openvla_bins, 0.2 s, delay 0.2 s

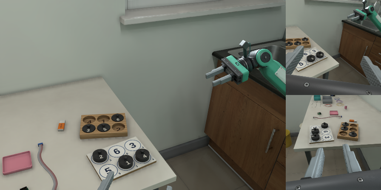R 259 -59 1055, -91 39 -14, -38 -65 66, 36. L -9 183 564, 23 -40 89, 97 21 -15, 110. Camera 1521, 3 -85 -53

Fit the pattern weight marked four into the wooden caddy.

100 150 117 133 130 109 83 128 128 128 128 128 128 255
